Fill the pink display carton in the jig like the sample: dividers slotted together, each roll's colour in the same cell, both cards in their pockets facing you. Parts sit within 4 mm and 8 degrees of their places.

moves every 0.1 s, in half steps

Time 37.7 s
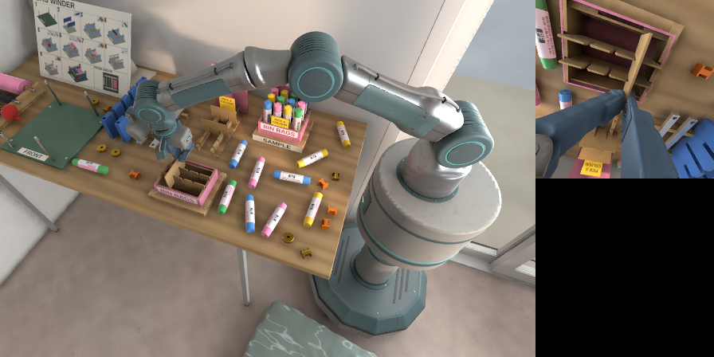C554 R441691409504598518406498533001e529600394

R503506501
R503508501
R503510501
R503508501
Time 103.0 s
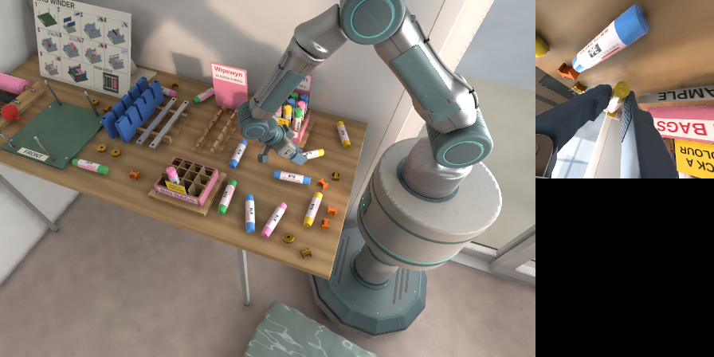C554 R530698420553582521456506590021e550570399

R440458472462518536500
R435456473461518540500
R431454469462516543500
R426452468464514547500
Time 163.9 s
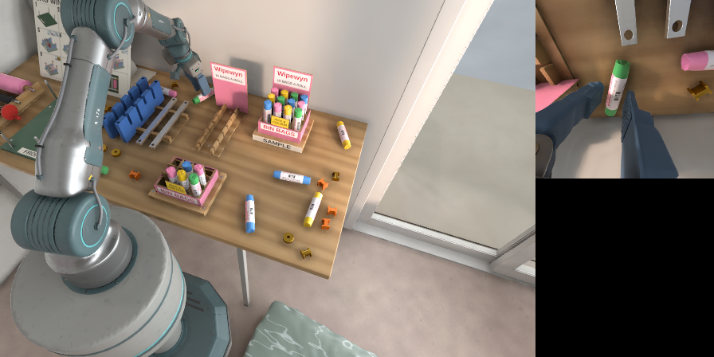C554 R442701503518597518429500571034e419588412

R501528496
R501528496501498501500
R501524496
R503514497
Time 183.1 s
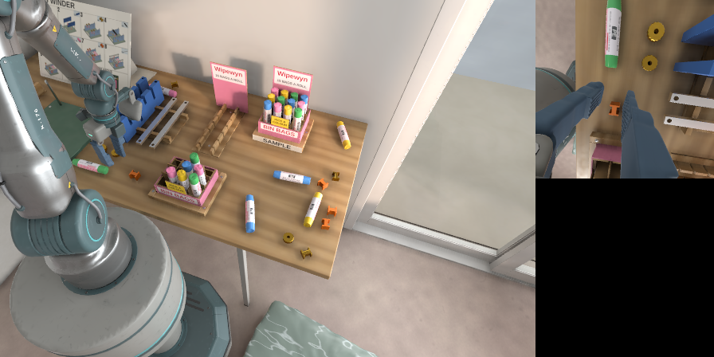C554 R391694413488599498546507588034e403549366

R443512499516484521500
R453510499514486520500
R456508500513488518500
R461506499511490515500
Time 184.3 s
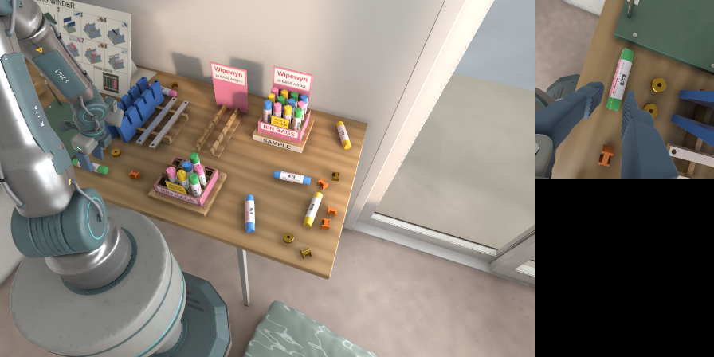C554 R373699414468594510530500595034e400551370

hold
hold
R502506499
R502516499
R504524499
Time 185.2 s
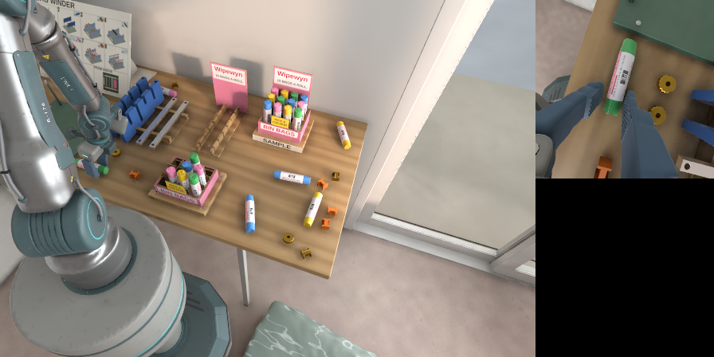C554 R373707414467594510530500595034e399555379

R500508494
R501502496
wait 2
R501498497500500500485
hold
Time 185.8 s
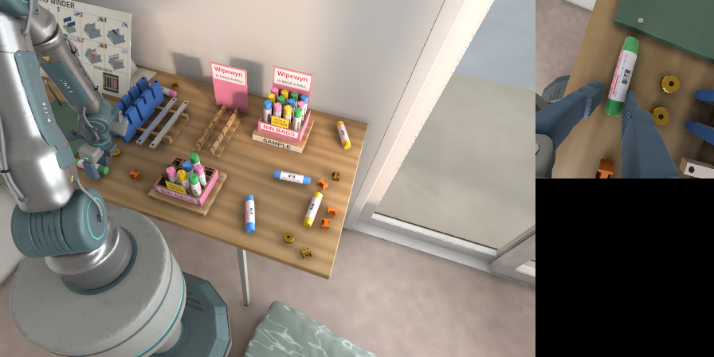C554 R373708414467594510530500595034e399556380

hold
hold
hold
hold
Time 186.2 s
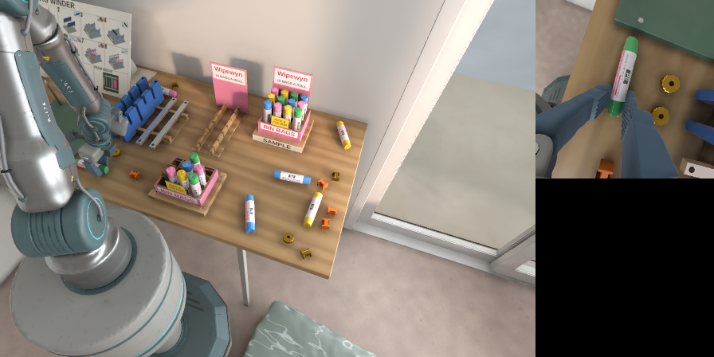C554 R373708414467594510530500595021e399556380

hold
hold
R502490499
R504480499498502501500
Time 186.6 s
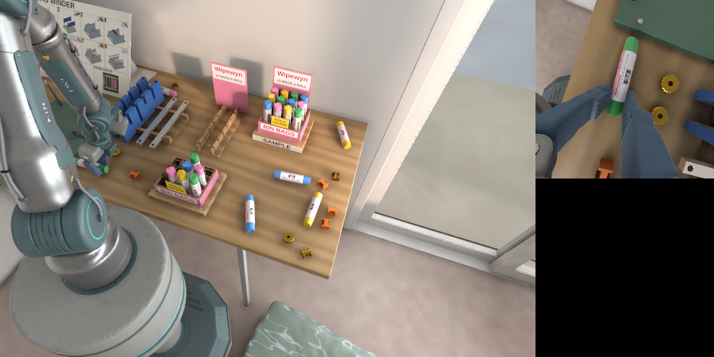C554 R374707414467594510530500595021e399556380

R512466498495506506500
R526456496489514512500
R545452491481522517500
R559452486471528520500
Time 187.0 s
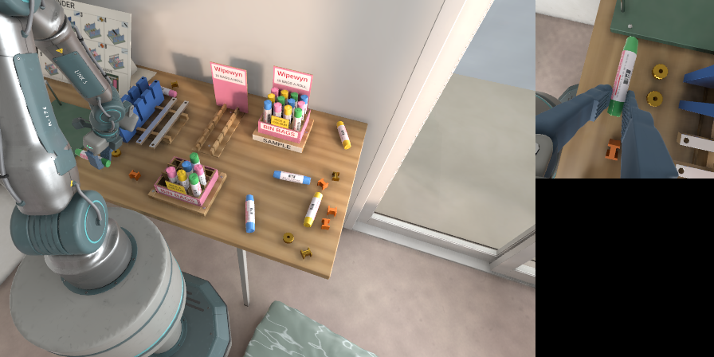C554 R380698413459591505540513591021e405552373

R569454483464528517500
R573454483459524510500
R577456481457518501500
R576456480454512493500
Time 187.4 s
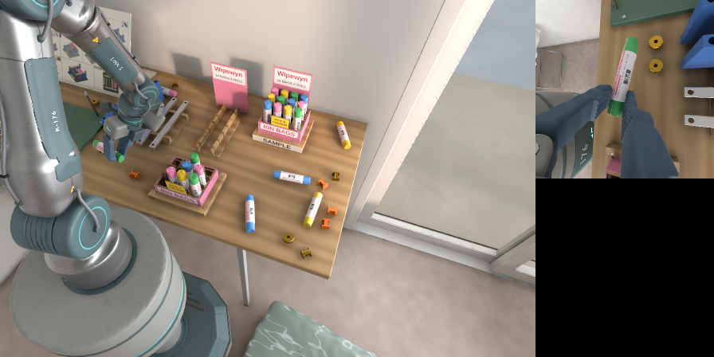C554 R396689409454587486553540575021e416551370

R576456481453506483500
R577458482453502470500
R572460482455498463500
R568462483456494459500
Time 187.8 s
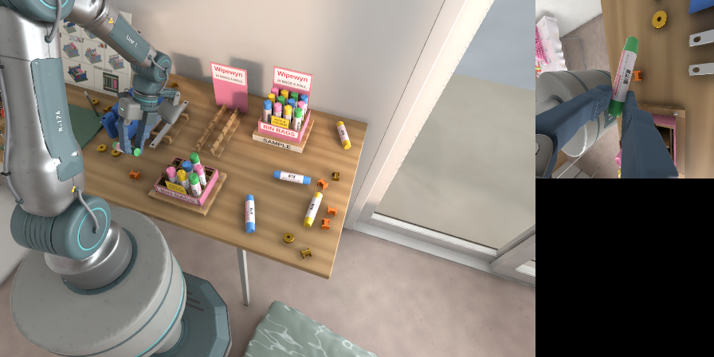C554 R413680405472586457564550558021e418552372

R564464485459492456500
R560466487463492453500
R556468489468492451500
R551470488469492449500
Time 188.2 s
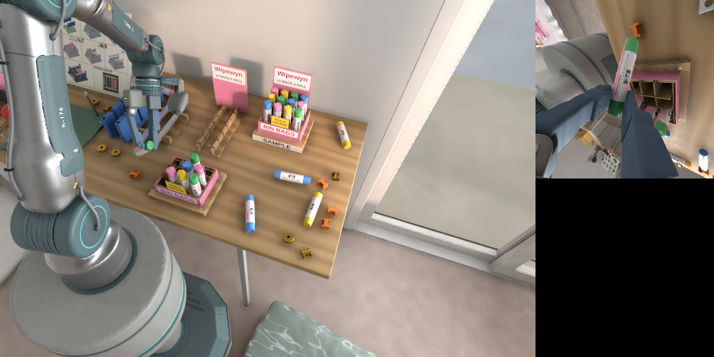C554 R426673403502577436578539549021e415555378

R550470489471492448500
R548470490472490447500
R547472491474488447500
R544474491475488446500
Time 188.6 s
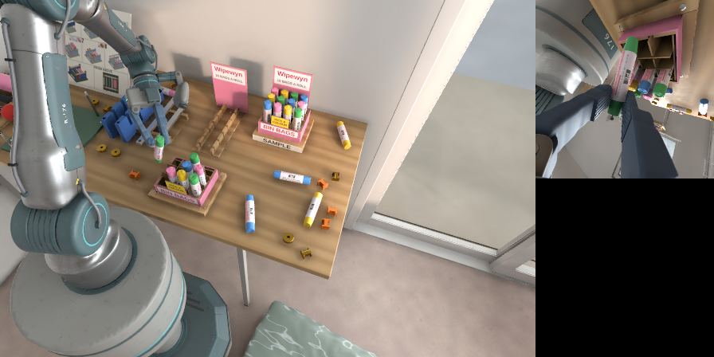C554 R436667401533556424586516549021e411560386

R539484491475488451500
R534492492479490457500
R525500495484492469500
R515504496490494483500
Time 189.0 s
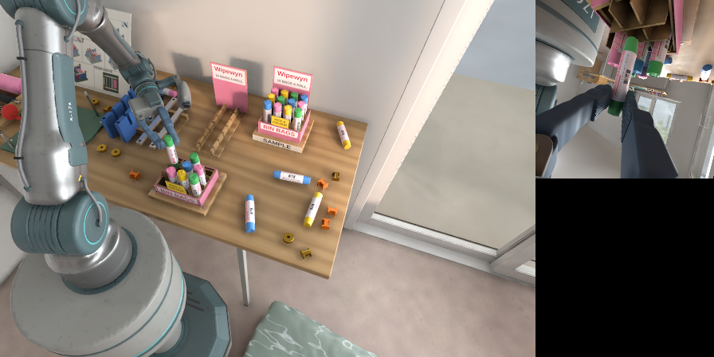C554 R443666400550534420585500553021e409567395

R507504497495498492500
hold
hold
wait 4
R497498498
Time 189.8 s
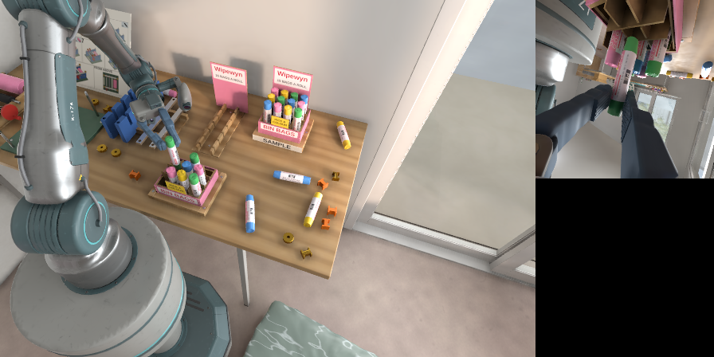C554 R443667400551532420585498553021e409569397

R494498499
R489496503
R485496505
R488498505
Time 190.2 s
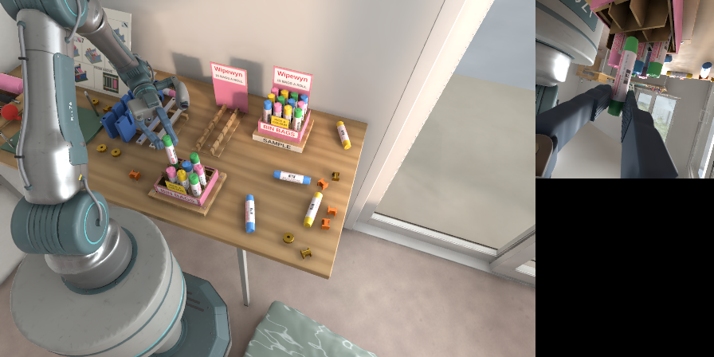C554 R441666401551532420585498553021e407569397

R493498500
R497498498
hold
hold
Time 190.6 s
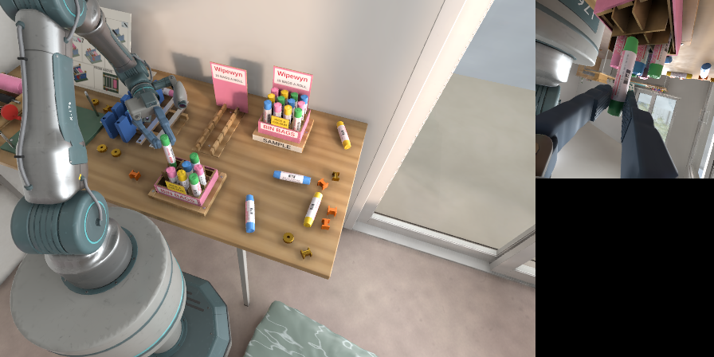C554 R440666401551532420585499553021e407569397

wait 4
R506498494
R511500488
R519504483
R522508483499500497500
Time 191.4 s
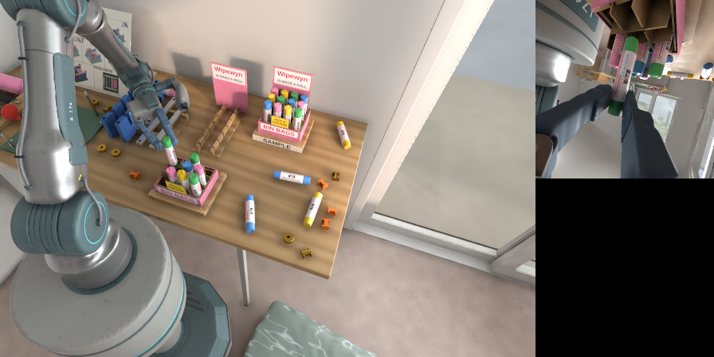C554 R442667400551532420585499553021e408569397

R517510487
R509514491
R502518496498500499500
R500524500496500498500
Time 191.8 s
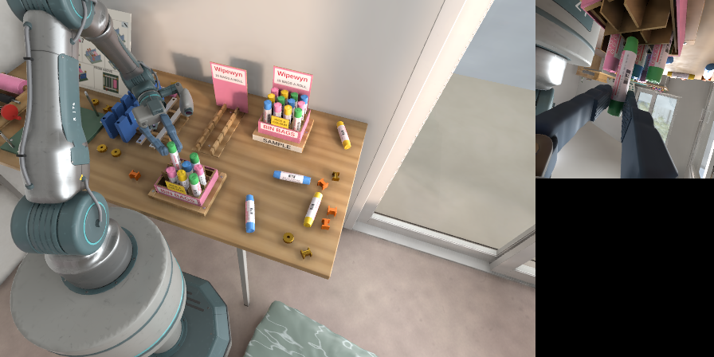C554 R444670398551530420585498553021e409571399

R499532502496498498500
R498540499496498498500
R500542496
R503540495502500501500
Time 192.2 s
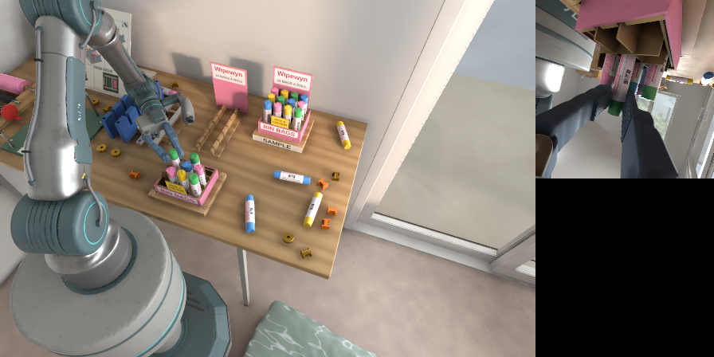C554 R444679398552527419584498554021e409578405

R503534495505500503500
R503528495507500504500
R503518495507500504500
R503510495505500503500
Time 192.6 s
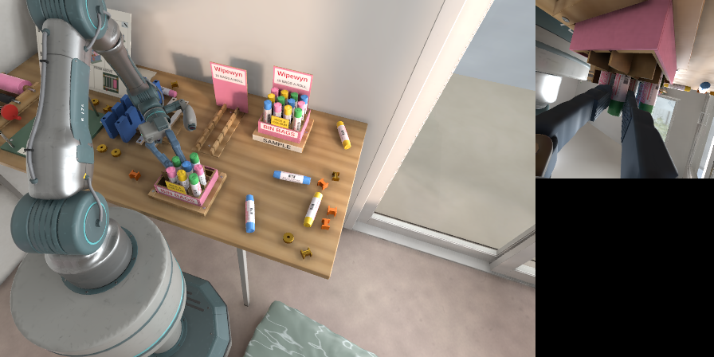C554 R445685398552531420584498554021e409580407

R502504497
hold
hold
R499498497500500500510
hold
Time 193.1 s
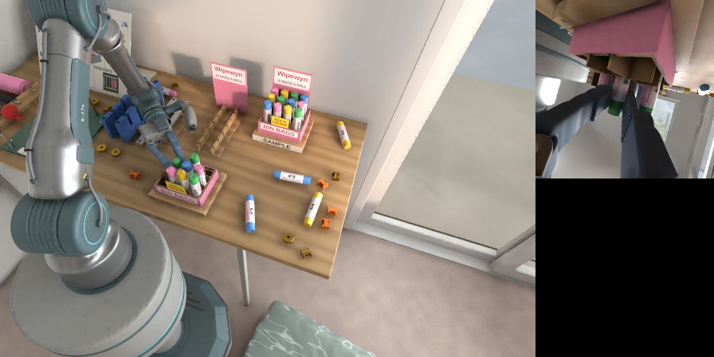C554 R445686397552532421584498554021e410580407

hold
hold
hold
hold
R502494501502500501503
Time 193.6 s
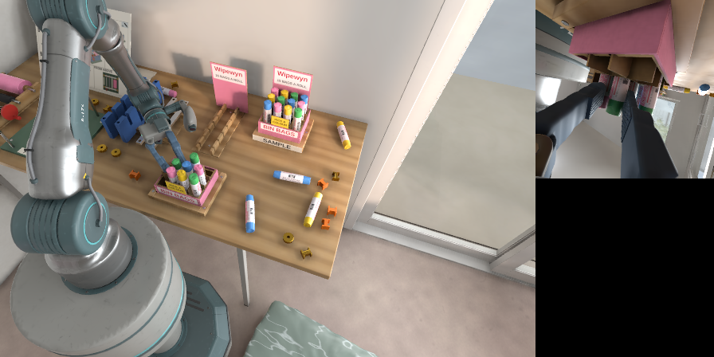C554 R445686397552532421584498554031e410580407

R499490506
R497478514
R495468522502500501500
R509456525509496508500
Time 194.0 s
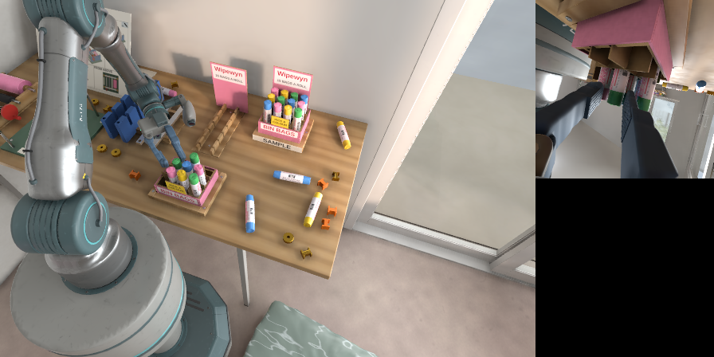C554 R444682401551533421584498554034e409578405

R531448522519492515500
R565456515526486523500
R593474510530480527500
R609496509528476530500
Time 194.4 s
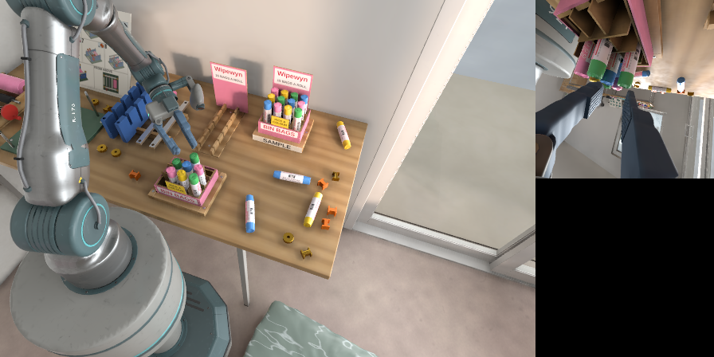C554 R456674405552554433579500561034e415564391

R613516508523472529500
R611534508519470527500
R609542508517468526500
R607546508514466522500
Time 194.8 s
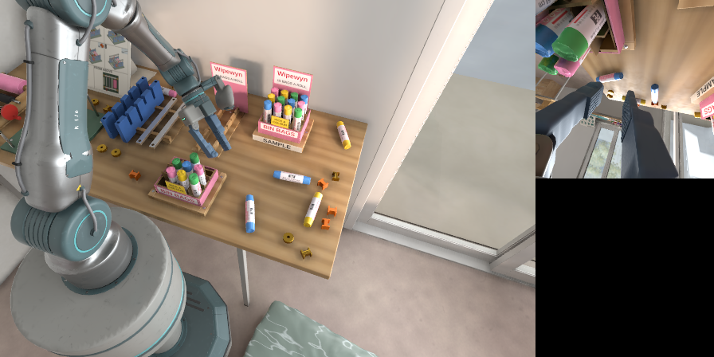C554 R480680407550572453564505576034e427559381

R608548507514466519500
R608550508515464519500
R606548508514462517500
R602546507513464513500
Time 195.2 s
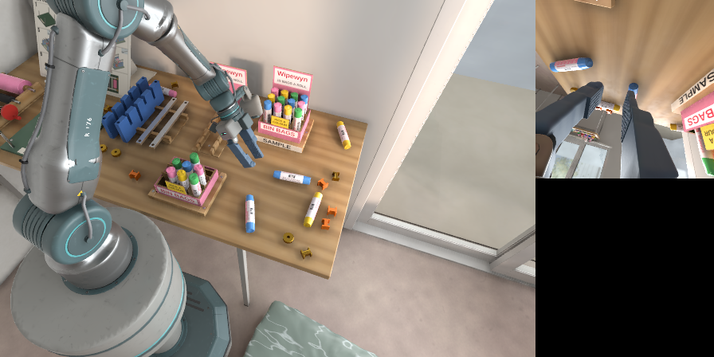C554 R503690408548583473542505590034e440561378

R592542507513466510500
R570534505511474507500
R545522503507482504500
R521510503504490501500
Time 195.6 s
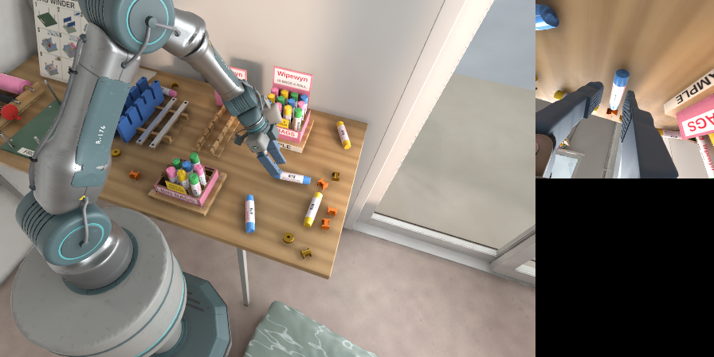C554 R518697410547587488524501597034e450564375

hold
hold
hold
hold
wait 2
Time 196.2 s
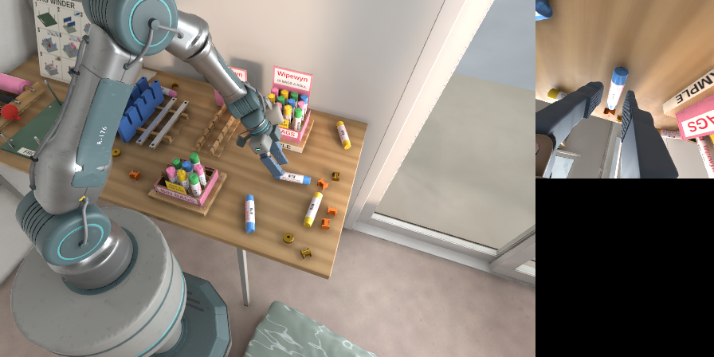C554 R519698410547587489523500597034e451564375

hold
hold
R496496499
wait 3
R501506498
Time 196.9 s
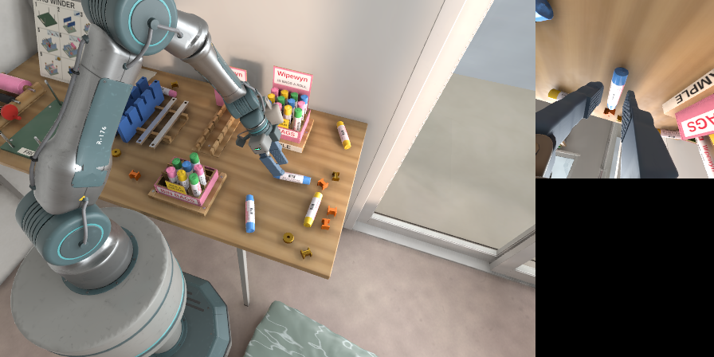C554 R519698410547587489523500597034e451564375

R503514497
R503524495
R499530496
R497530497
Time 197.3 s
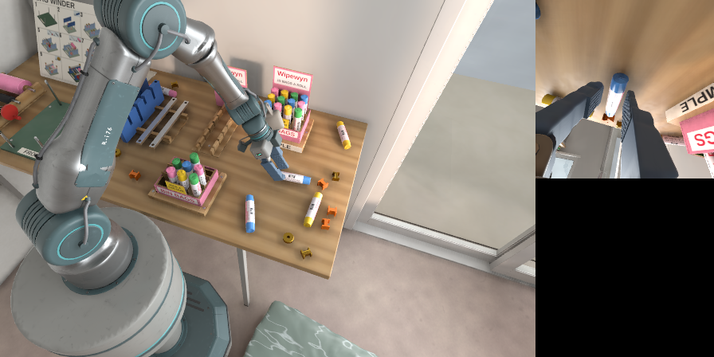C554 R520704409547587489523500597034e453567377

R497524497
R497514497
R497508497
hold
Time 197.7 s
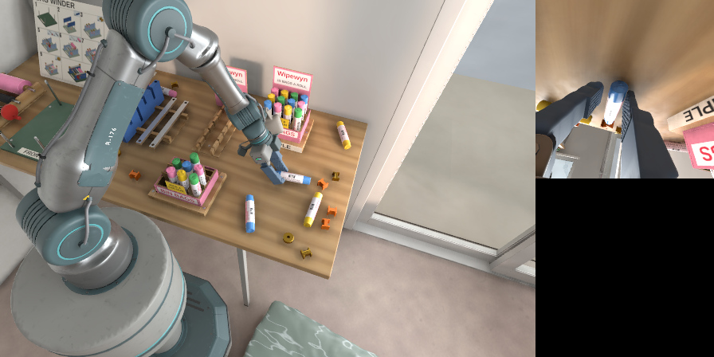C554 R520707409547587489523500597034e455570379

hold
hold
R498496499500500500485
hold
hold
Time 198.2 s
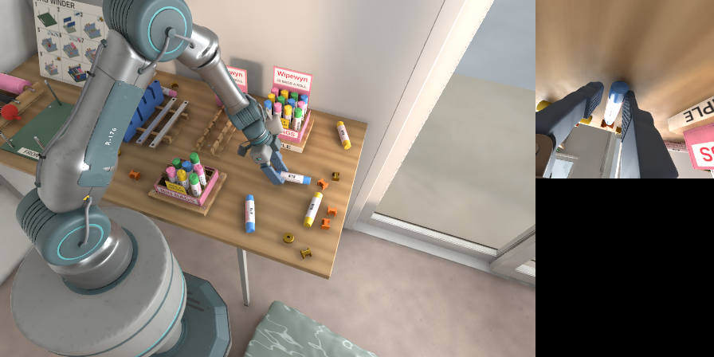C554 R520707409547587489523500597028e455570379

hold
hold
hold
hold
hold
